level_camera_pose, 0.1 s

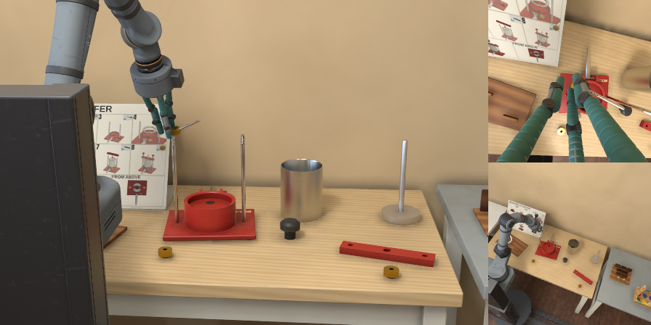R -203 474 1720, 11 90 41, 66 -38 65, 20. Base. Camera 723, 0 31 95, 100 1 0
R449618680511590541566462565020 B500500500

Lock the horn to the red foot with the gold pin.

R445630683499594535561473575013
